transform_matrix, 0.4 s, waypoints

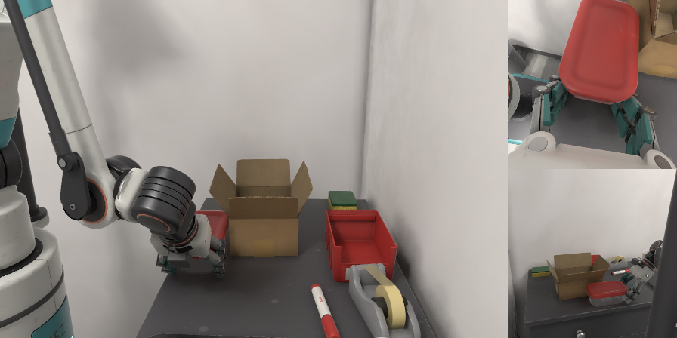R 411 42 28, 0 66 -76, 100 0 0, 77. Camera 578 -648 425, -7 95 -29, 100 7 -2
matrix: -0.001 1.000 -0.005 0.411 0.755 0.004 0.655 0.042 0.655 -0.003 -0.755 0.028; gripper: 0.077

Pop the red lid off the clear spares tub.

matrix: -0.006 1.000 -0.004 0.411 0.876 0.008 0.482 0.037 0.482 -0.001 -0.876 0.033; gripper: 0.070
